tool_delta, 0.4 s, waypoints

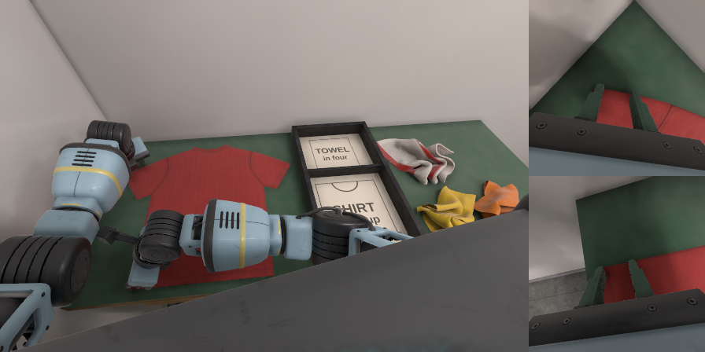R -295 573 167, -57 82 -6, -9 1 100, 36. L -402 570 482, -24 91 34, 81 0 59, 40. Base. Head -15 52. Camera 1399, 0 79 61, 100 0 0

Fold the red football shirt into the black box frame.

R499500506500500500500 L500500505500500500500
